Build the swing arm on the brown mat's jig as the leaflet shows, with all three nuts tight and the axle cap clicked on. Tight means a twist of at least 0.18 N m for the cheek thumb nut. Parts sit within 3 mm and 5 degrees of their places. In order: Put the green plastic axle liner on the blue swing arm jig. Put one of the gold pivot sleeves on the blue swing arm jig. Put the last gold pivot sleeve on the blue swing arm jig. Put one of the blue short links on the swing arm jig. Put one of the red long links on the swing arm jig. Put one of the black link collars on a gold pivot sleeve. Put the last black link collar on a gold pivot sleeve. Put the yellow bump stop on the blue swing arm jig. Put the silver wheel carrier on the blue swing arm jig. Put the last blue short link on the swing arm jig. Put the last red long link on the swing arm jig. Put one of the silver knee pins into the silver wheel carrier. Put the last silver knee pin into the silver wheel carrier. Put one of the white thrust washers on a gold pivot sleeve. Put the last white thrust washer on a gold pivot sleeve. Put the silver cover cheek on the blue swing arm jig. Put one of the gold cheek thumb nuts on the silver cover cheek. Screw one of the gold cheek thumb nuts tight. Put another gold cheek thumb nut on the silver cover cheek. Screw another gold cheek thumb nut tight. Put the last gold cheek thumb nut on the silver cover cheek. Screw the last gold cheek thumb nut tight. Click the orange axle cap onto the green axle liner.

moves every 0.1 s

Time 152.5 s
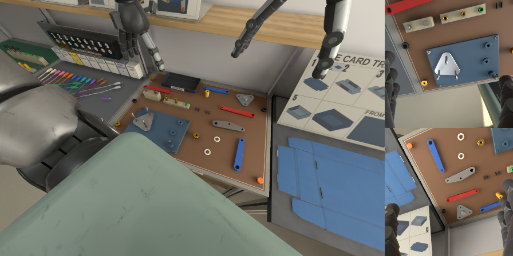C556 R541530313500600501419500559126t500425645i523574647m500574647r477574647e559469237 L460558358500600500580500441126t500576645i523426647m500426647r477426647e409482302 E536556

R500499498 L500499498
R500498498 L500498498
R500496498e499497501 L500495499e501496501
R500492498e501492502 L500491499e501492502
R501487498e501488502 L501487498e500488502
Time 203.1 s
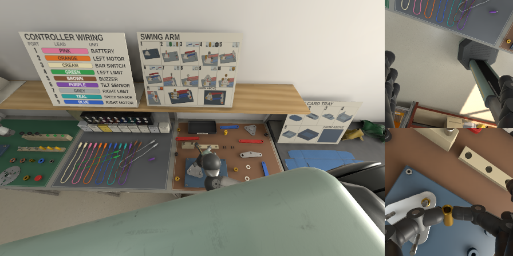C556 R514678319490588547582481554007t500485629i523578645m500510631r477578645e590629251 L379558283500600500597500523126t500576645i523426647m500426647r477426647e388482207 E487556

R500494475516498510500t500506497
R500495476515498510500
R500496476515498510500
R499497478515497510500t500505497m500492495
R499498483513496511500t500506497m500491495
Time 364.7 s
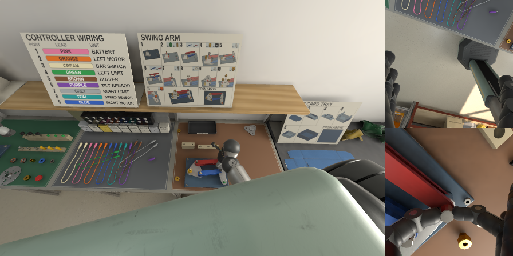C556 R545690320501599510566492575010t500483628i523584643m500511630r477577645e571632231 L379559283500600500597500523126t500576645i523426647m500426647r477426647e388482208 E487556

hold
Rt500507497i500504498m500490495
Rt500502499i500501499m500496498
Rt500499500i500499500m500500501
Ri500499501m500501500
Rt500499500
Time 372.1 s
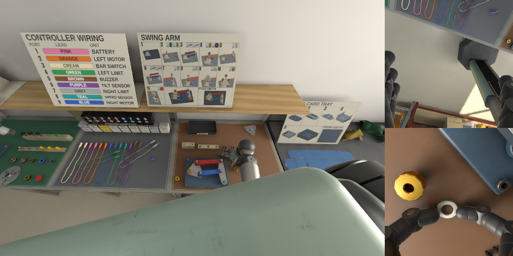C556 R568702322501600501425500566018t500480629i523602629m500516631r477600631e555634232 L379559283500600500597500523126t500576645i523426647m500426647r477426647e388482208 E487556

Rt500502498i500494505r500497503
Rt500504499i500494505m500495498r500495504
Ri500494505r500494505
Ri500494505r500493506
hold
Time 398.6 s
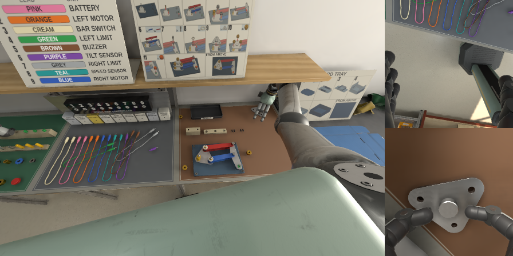C556 R616663401501600501457501410036t500472629i523603629m500526630r477600632e589594317 L379558283500600500597500523126t500576645i523426647m500426647r477426647e388482207 E487556

R498506500r500504497
R499506499r500502498
R500503498r500503497
hold
R500499498
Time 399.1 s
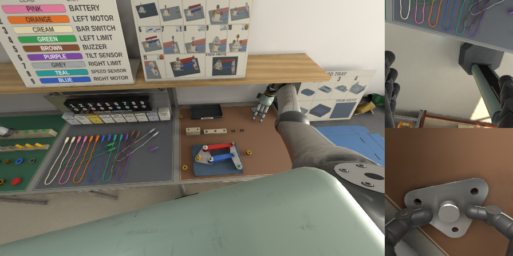C556 R615666402501600501457501410036t500472629i523603629m500526630r477602629e589593318 L379558283500600500597500523126t500576645i523426647m500426647r477426647e388482207 E487556

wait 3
R499499499
R498499498
R498498498
hold
hold
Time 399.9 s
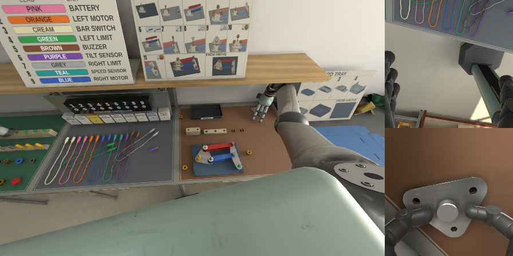C556 R615666402501600501457501410036t500472629i523603629m500526630r477602629e589594318 L379558283500600500597500523126t500576645i523426647m500426647r477426647e388482207 E487556

hold
Rt500503500m500497500
Rt500505500m500495500
hold
Rt500504500m500495500
Rm500495500
Rt500502500m500495500
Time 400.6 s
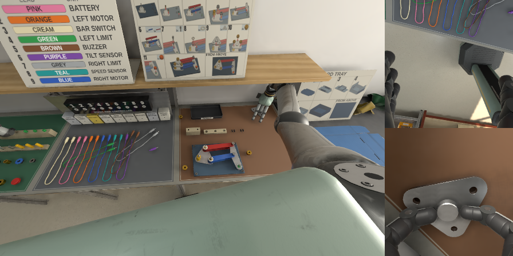C556 R615666402501600501457501410024t500477629i523603629m500520630r477602629e589593318 L379558283500600500597500523126t500576645i523426647m500426647r477426647e388482207 E487556

Rt500500499m500495500
Rm500498499
Rt500504497i500496503m500493496r500496503
Rt500508496i500494505m500488493r500494505
Rt500509496i500494505m500487493r500494505
Rt500510496i500494505m500486493r500494505
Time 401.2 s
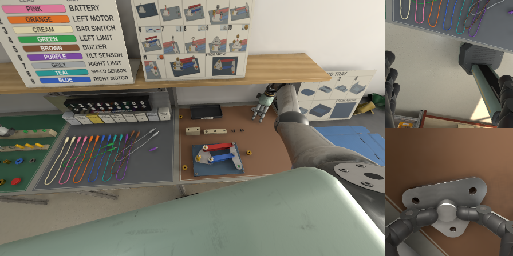C556 R615666402501600501457501410020t500478628i523598633m500516629r477598633e589593318 L379558283500600500597500523126t500576645i523426647m500426647r477426647e388482207 E487556

Ri500494505r500494505
Ri500493505r500493505
Ri500493504r500493504
R499496499i500493504r500493504
R499490499i500493504r500493504
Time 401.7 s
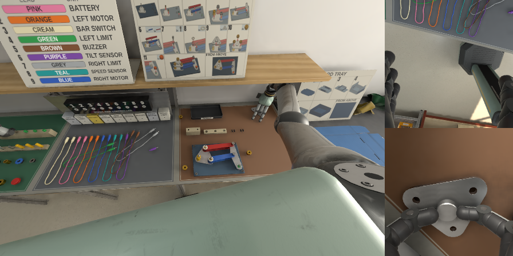C556 R615665402501600501457501410019t500479629i523588640m500516630r477588639e589593318 L379558283500600500597500523126t500576645i523426647m500426647r477426647e388482207 E487556

R494487492500506501500i500493504r500493504
R485490476500520504500i500493504r500493504
R478494463500528506500
R475495457502526506500i500496502r500496502
R473495457503520504500
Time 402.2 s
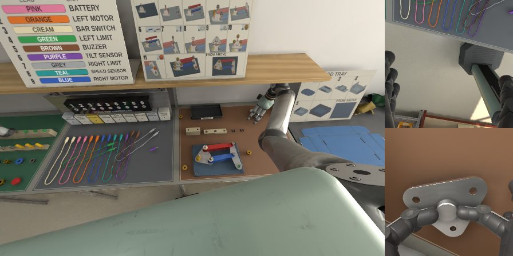C556 R606661389494600504430498428019t500479629i523580645m500516630r477580645e575612307 L379558283500600500597500523126t500576645i523426647m500426647r477426647e388482207 E487556

R470496454505514503500
R467495452508508501500e441532459
R470496455508505500500
R476496463507503500500
R486497478504502500500
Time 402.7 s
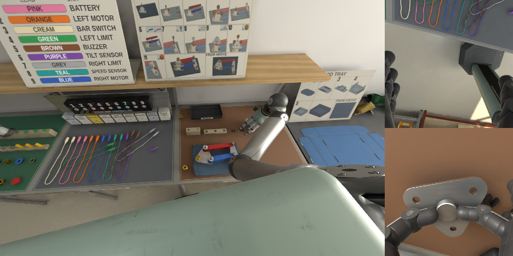C556 R592659366493598518419505441019t500479629i523579645m500516630r477579645e547627288 L379558283500600500597500523126t500576645i523426647m500426647r477426647e389482207 E487556

R495499492
hold
hold
hold
hold
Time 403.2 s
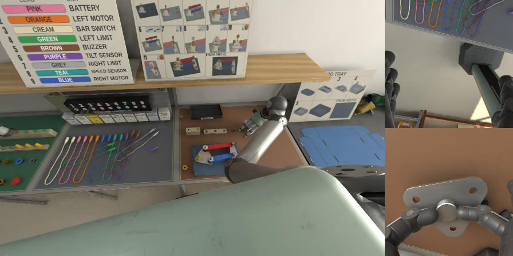C556 R590659364493598519419506442019t500479629i523579645m500516630r477579645e545627286 L379558283500600500597500523126t500576645i523426647m500426647r477426647e388482207 E487556

hold
R500499501
hold
hold
hold
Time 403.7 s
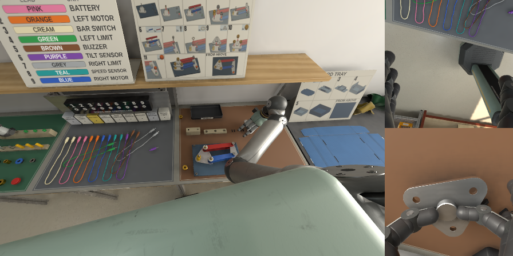C556 R590659364493598519419506442019t500479629i523579645m500516630r477579645e545627286 L379558283500600500597500523126t500576645i523426647m500426647r477426647e388482207 E487556

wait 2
L501497498
R501500499e501496498 L501495499e500495501
Re503493497 L501492499e499492502
Re504492495 L501490499e499490502
Re505491494 L501488498e499488502
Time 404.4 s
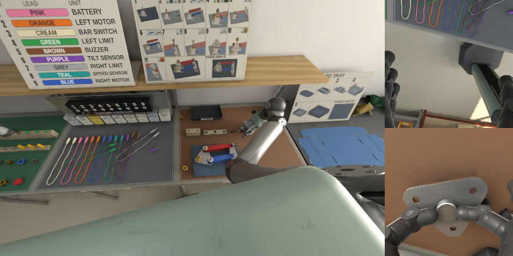C556 R590662364493598519419506442019t500479629i523578645m500516630r477579645e546628285 L379558283500600500597500523126t500576645i523426647m500426647r477426647e388482207 E487556

Re506489493 L501486499e499486502
R500500499e507488492 L501484499e499484502
Re508487491 L501482499e500482502
Re508485490 L501480499e500480501
Re509484491 L501479498e500479501
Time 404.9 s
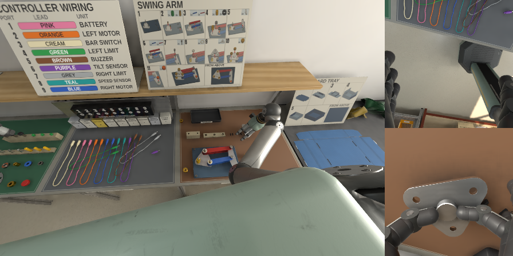C556 R590671364493598519419506442019t500479629i523578645m500516630r477579645e550630281 L379558283500600500597500523126t500576645i523426647m500426647r477426647e388482207 E487556

Re510484491 L500478498e500479501
Re510484491 L500478499e501479502
Re510484491 L501478499e501479502
R501499499e510483492 L501478499e501479502
Re510483493 L501478499e501479502
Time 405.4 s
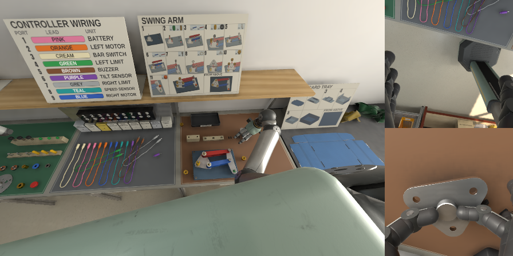C556 R590682364493598519419506442019t500479629i523578645m500516630r477579645e555632276 L379557283500600500597500523126t500576645i523426647m500426647r477426647e389482207 E487556

Re510482493 L501479499e500480502
Re510481493 L501480498e499480502
Re512480495 L500481498e498480501
R500498498e512480495 L500483499e498481501
Re510482496 L501485499e498483502
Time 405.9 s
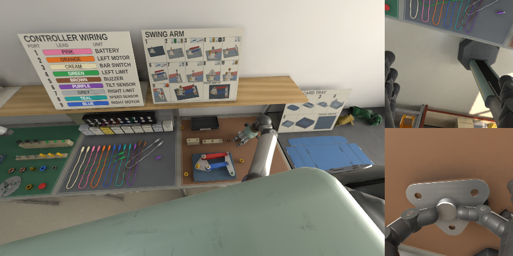C556 R590693364493598519419506442019t500479629i523578645m500516630r477579645e561633272 L379558283500600500597500523126t500576645i523426647m500426647r477426647e388482207 E487556

R500499499501500501500e508486498 L501487499e499486502
Re506489499 L501489499e500489501
L501491499e500492501
R501498499500500500500 L500493498e500494501
R501498499
